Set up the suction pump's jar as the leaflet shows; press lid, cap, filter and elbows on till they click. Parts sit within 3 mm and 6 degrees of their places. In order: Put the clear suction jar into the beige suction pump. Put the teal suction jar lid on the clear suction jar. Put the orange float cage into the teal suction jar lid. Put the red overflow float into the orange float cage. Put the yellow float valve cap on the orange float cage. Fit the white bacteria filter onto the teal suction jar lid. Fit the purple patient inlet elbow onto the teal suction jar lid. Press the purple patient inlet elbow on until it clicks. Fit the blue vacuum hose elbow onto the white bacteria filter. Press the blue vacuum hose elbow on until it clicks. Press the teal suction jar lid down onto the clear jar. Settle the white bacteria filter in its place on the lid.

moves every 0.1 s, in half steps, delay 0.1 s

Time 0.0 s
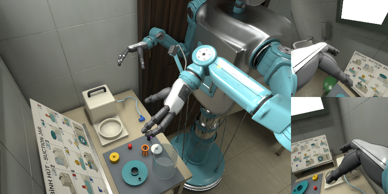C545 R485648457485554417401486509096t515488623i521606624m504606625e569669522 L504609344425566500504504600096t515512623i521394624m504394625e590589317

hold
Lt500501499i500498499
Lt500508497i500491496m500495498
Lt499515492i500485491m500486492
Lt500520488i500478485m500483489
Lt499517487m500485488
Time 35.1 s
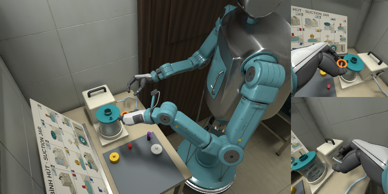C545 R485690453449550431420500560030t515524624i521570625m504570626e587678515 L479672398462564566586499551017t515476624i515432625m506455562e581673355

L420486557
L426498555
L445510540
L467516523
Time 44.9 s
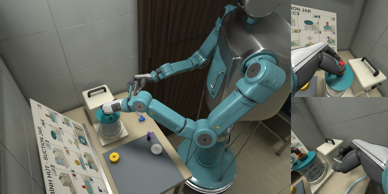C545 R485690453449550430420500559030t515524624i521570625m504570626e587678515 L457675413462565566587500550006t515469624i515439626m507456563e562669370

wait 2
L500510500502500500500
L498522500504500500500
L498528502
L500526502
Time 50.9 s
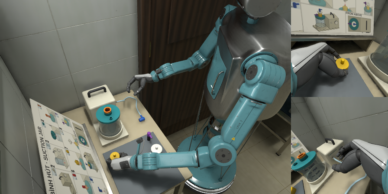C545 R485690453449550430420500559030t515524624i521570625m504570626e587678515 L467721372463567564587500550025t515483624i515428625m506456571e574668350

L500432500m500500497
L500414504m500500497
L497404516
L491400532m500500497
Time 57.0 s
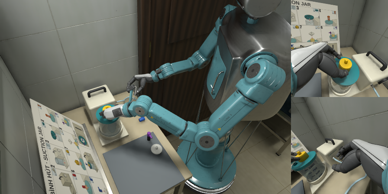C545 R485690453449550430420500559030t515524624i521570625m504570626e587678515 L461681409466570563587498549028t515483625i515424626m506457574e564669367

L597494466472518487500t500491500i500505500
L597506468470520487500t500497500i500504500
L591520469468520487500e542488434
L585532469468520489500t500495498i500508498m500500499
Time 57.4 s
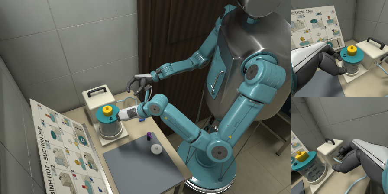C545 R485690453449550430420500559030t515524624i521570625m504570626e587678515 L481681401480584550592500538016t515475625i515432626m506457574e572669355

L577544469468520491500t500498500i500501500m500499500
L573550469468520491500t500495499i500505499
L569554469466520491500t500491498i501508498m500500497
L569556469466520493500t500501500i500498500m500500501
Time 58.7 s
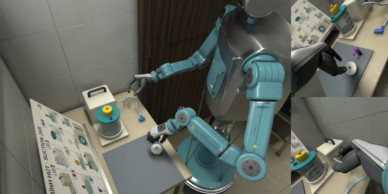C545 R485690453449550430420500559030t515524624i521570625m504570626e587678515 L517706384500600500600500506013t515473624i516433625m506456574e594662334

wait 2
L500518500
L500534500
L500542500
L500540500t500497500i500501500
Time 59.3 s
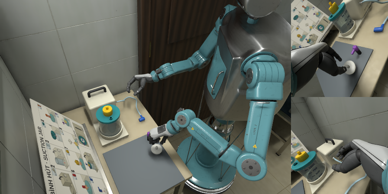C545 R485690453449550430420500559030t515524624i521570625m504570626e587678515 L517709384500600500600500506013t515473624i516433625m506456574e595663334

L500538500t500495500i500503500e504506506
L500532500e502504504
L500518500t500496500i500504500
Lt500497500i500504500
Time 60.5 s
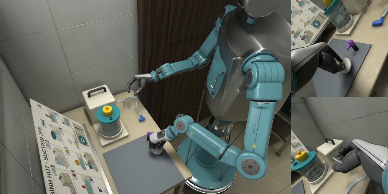C545 R485690453449550430420500559030t515524624i521570625m504570626e587678515 L517718384500600500600500506002t515465624i516441626m506456574e596664336

L500496500t501491498i501508498m500500497
L500478500t501492498m500500497
L498456500m500500497
L498434500m500500497
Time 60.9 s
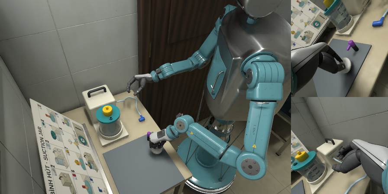C545 R485690453449550430420500559030t515524624i521570625m504570626e587678515 L517716384500600500600500506000t515464624i516442626m506456570e596664336

L494416502
L478410511m500500497
L459414522
L441420530
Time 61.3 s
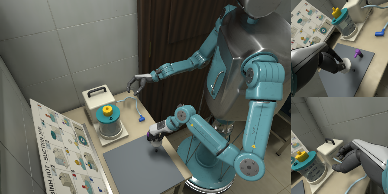C545 R485690453449550430420500559030t515524624i521570625m504570626e587678515 L515699385500600500600500506000t516464624i516442626m506456567e591662334

L431426535m500500497
L427430535
L427432535
L427432537
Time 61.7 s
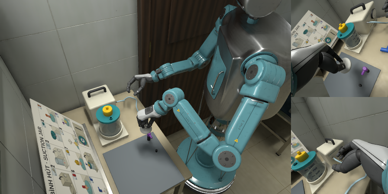C545 R485690453449550430420500560030t515524624i521570625m504570626e587678515 L501683392500600500600500506000t516464624i516442626m507456564e572662343

L427432537
L425436537
L421444539500500502500
L414462543
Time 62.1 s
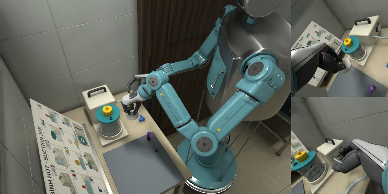C545 R485690453449550430420500560030t515524624i521570625m504570626e587678515 L486669400501600500600499506000t516464624i516442626m507456563e554656355

L410478545
L408492543
L413502541
L437510530
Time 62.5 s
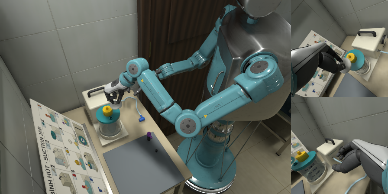C545 R485690453449550430420500560030t515524624i521570625m504570626e587678515 L467663409501600500600499506000t516464624i516442626m507456563e541647369

L463516517
L482514507
L492508502
hold
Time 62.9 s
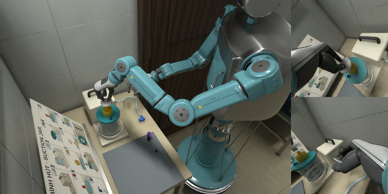C545 R485690453449550430420500559030t515524624i521570625m504570626e587678515 L457665414500600500600500506000t516464624i516442626m507456563e537643376

hold
hold
hold
hold
L502512500498500504500
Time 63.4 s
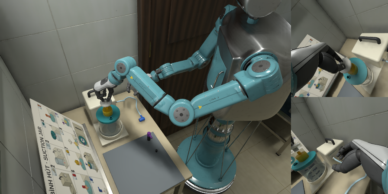C545 R485690453449550430420500559030t515524624i521570625m504570626e587678515 L457666414500600500600500506000t516464624i516442626m507456563e537643376

L504524500498500508500e511516486
L504530500
L502528498500500502500
L500516500
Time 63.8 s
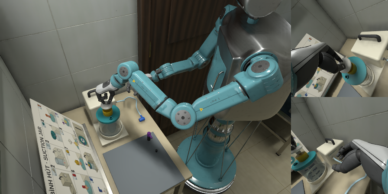C545 R485690453449550430420500559030t515524624i521570625m504570626e587678515 L457670414496600499600504506000t516464624i516442626m507456563e539646374

L500506500
L500504500500500500500
hold
L500506500
L500512500
L500518500
L500526500
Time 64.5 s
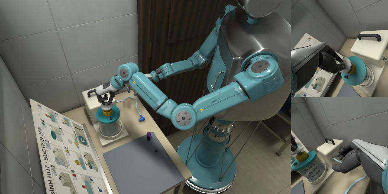C545 R485690453449550430420500559030t515524624i521570625m504570626e587678515 L457671414495600500600505506000t516464624i516442626m507456563e540647374

L500532500
L500536498
L500538498
hold
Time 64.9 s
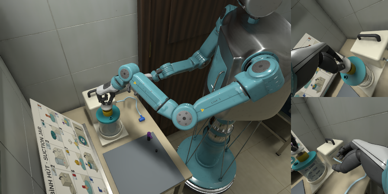C545 R485690453448550430420500559030t515524624i521570625m504570626e587678515 L457672414494600500600506506000t515464624i516442626m507456563e540647374

hold
L500528498
L500518498t501494499i501507498
L500510498t500498499i500502499
L500502498t500501500i500499500
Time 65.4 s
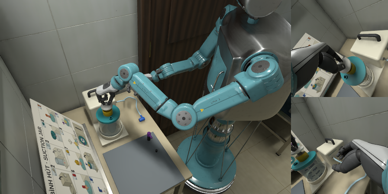C545 R485690453449550430420500559030t515524624i521570625m504570626e587678515 L457672414496600500600504506000t515464624i516442626m507456563e540647374

L500498500i500499500
L500496500t500502500i500498500
L500492500t500503500i500498500
L500490500t500506500i499494500m500500502
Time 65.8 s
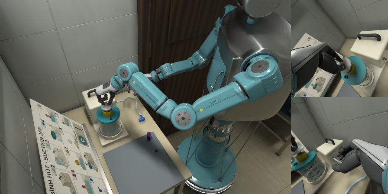C545 R485690453449550430420500559030t515524624i521570625m504570626e587678515 L457671414496600499600504506003t515466624i516439626m507456563e539647374

Lm500502504
Lm500501507
Lm500500504
Lm500500503
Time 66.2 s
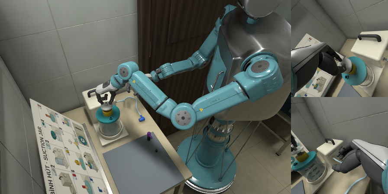C545 R485690453449550430420500559030t515524624i521570625m504570626e587678515 L457670414496600499600504506011t515471624i515434626m507457568e539646374

L502498500t500503501i500499500m500500502
L514484495504498500500t500506501i500495500
L530470487508496500500m500500502
L559474474516492501500t500504500m500500502
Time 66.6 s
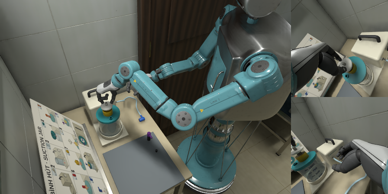C545 R485690453449550430420500559030t515524624i521570625m504570626e587678515 L459668413496600501600504507016t515475625i515431626m507457571e539647373

L587490463524488503500m500500502
L603506458528486503500m500500502
L603520458532484503500
L593542461534484505500m499499502e606558438
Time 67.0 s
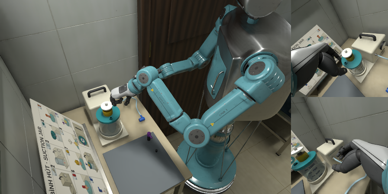C545 R485690453449550430420500559030t515524624i521570625m504570626e587678515 L477666406492598519599505516019t515477625i515428626m507457573e550656362

L583560465534484505500
L573576469534484507500
L565586474532482509500
L561590474532482509500
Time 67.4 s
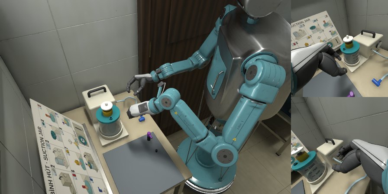C545 R485690453449550430420500559030t515524624i521570625m504570626e587678515 L494679400484590541596504529020t515477625i515428626m506456574e576668350

L561592474532484509500
L561592476532484509500
L559590476530484509500
L549574480526486509500
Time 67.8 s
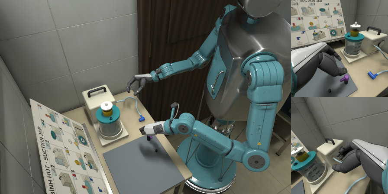C545 R485690453449550430420500559030t515524624i521570625m504570626e587678515 L506698395472576559591502541020t515477625i515428626m506456574e606673348

L538554487518490507500
L520530493510494504500
L506512496
hold
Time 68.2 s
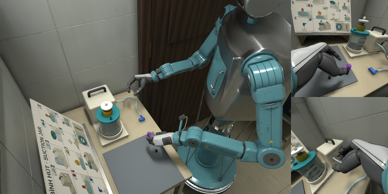C545 R485690453449550430420500559030t515524624i521570625m504570626e587678515 L513707393465567565588500547020t515477625i515428626m506456574e621672351

hold
hold
L500500502
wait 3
L494510512502500500500
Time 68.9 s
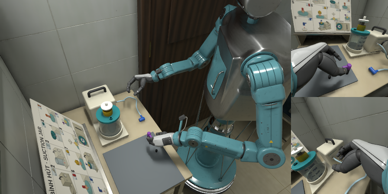C545 R485690453449550430420500559030t515524624i521570625m504570626e587678515 L513708393465567565588500547020t515477625i515428626m506456574e621672351

L487520522
L485526529
L485526529t500497500i500505500
L487524524t500494500i500507500
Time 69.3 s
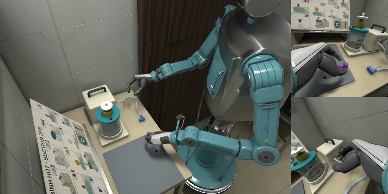C545 R485690453449550430420500559030t515524624i521570625m504570626e587678515 L510712398465567566588500547020t515477625i515428626m506456574e619675355

L489520520i500508500
L494512512t500495500i500508499
Lt500495500i501508500
Li501507500
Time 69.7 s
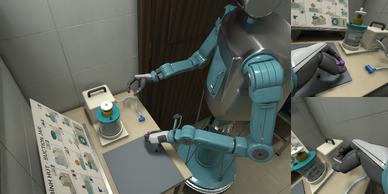C545 R485690453449550430420500559030t515524624i521570625m504570626e587678515 L508715401465567566588500547009t515471625i515437626m506456574e616677360

Lt500496500i500501500
Lt500497499i500505498
Lt500493498i501509497m500500497
Lt501492497i502511496
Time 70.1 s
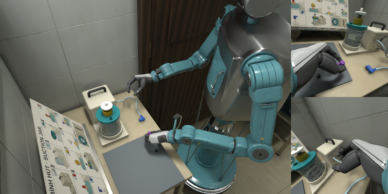C545 R485690453449550430420500559030t515524624i521570625m504570626e587678515 L508715401465567566588500547007t515469625i515439626m506456575e616677360

Li502510497
Lt501491497i502510497m500500497
Lt501490498m500500497
L500496500m500500497
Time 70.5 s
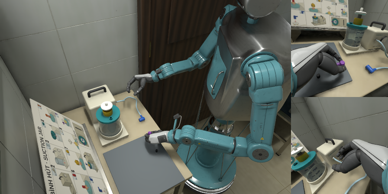C545 R485690453449550430420500559030t515524624i521570625m504570626e587678515 L509715401465567566588500547006t515469624i516441626m506456571e616677360

L500478500t501491498m500500497
L500458498
L500442498i501510497m500500497e497494486
L496432500e491496484
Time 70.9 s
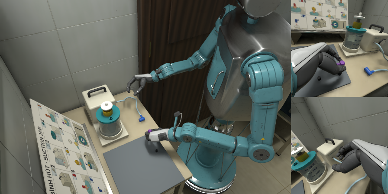C545 R485690453449550430420500559030t515524624i521570625m504570626e587678515 L509709401465567566588500547006t515469624i516440626m506456568e617677359

L482420503m501500497e474500487
L464414503
L442416504m500500497
L428424505
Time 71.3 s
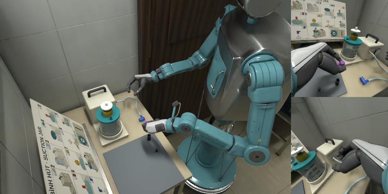C545 R485690453449550430420500559030t515524624i521570625m504570626e587678515 L503692401465567565588500547006t515469624i516440626m507456564e611677357

L422428505500502500500
L418430505
L412438505
L408452507
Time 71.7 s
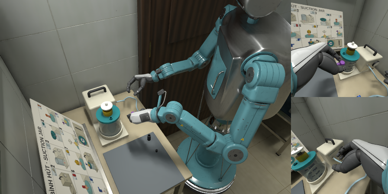C545 R485690453449550430420500559030t515524624i521570625m504570626e587678515 L486677402466567566589500546006t515469624i516440626m506456563e590676357

L404470507
L406488507
L428506505
L458514502500500502500
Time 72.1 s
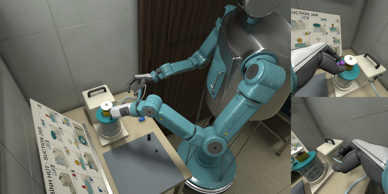C545 R485690453449550430420500560030t515524624i521570625m504570626e587678515 L466671404466567566589499546006t515469624i516440626m506456563e570671362

L482514501
L492506500
hold
L500502500
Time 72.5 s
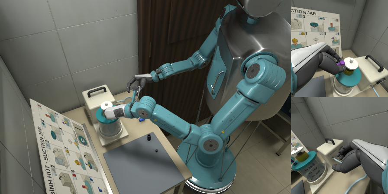C545 R485690453449550430420500559030t515524624i521570625m504570626e587678515 L462674404466567566589500546006t515469624i516440626m506456563e566669364

hold
hold
hold
L496508498500502494500
L494518498500504490500
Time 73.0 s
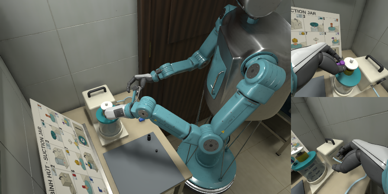C545 R485690453449550430420500559030t515524624i521570625m504570626e587678515 L462674404465567566589500546006t515469624i516440626m506456563e566669364

L496524498
L500524498
L500526500
L500526500
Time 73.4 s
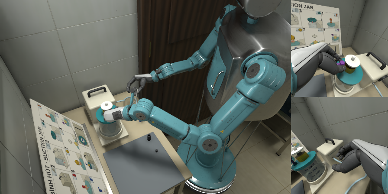C545 R485690453449550430420500559030t515524624i521570625m504570626e587678515 L462678404470568567589496545006t516469624i516440626m506456563e565669364

L500526500
L500524500
L500514500
hold
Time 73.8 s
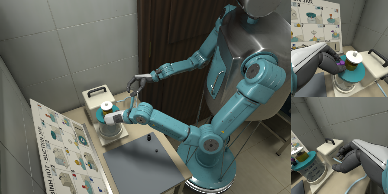C545 R485690453449550430420500559030t515524624i521570625m504570626e587678515 L461684404470568567589496545006t516469624i516441626m506456563e566670364

hold
Lt500495499i500505499
Lt499500500i500501500
L500500500t500501500i500499500
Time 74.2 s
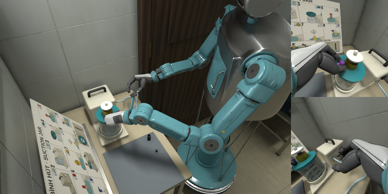C545 R485690453449550430420500559030t515524624i521570625m504570626e587678515 L461684404470568567589496545006t516469624i516440626m506456563e567670364

Lt500502500i500499500
Lt500502500i500498500
Lt500503500i500497500
Lt500508500i500490499m500500503
Lt499506500m500501504
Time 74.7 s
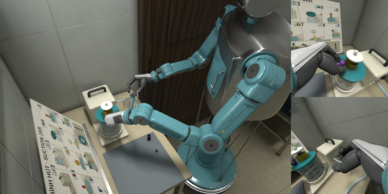C545 R485690453449550430420500559030t515524624i521570625m504570626e587678515 L462684404470568566589496545010t516472625i516438626m506456563e567670364

Lt499503500i499494500m500501508
Lm500501507
L500496502m500500506
L500480502m500500502e492494490
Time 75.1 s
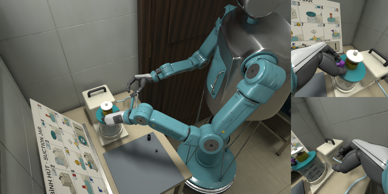C545 R485690453449550430420500559030t515524624i521570625m504570626e587678515 L462684404470568567589496545019t515477625i515429626m506457570e567670364

L502466502m500500502e490490488
L514468505m500499502e500498494
L528478511
L528494511
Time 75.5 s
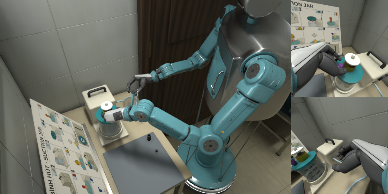C545 R485690453449550430420500559030t515524624i521570625m504570626e587678515 L463679404470568566589496545019t515477625i515429626m506457573e566669363

L520506509
L512516506
L504518502
L502526500i500501499
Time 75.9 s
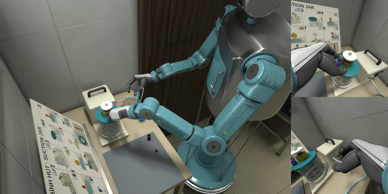C545 R485690453449550430420500559030t515524624i521570625m504570626e587678515 L467678406469568567589497545020t515477625i515428626m506456574e569671363

L502532502
L502534502500502494500i499501499
L502536502i498501500
hold
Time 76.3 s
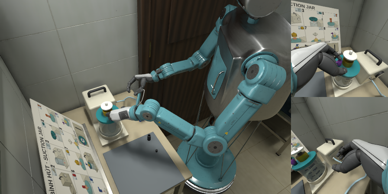C545 R485690453449550430420500559030t515524624i521570625m504570626e587678515 L467679406467567567589499545020t515477625i517429625m506456574e570672363

hold
R508482512498502502500e509500516 L504522504i497500501
R521462521494504504500e517500527 L504512504
R529450527492506506500e523502529 L502504504i496501501
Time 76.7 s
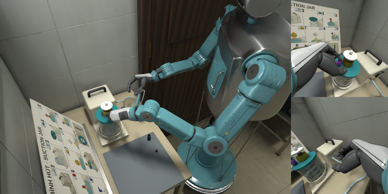C545 R486689454448550431420500560030t515524624i521570625m504570626e588678516 L467679406467567567590499544019t515477625i517429625m506456574e570672363

R531448529492506506500 L504496500i496501500
R531448529492506506500 L513490484
R531448529492506506500 L525486467496502498500t500499500i498503499
R531446529492506506500 L535484471486508505500i500502499
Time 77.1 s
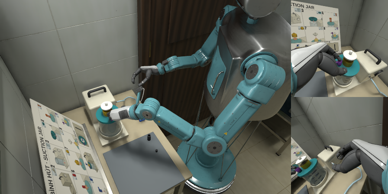C545 R492678460443543430423500563030t515524624i521570625m504570626e594679521 L468678405470568567590496544020t515477625i514429626m506456574e570671362

R531448529492506506500 L542490488476516509500i501501500
R531448529492506506500e523498521 L542496504470520511500i501500500
R531448529492506506500 L538498511468520511500
R529452527494504506500 L538500513468520511500
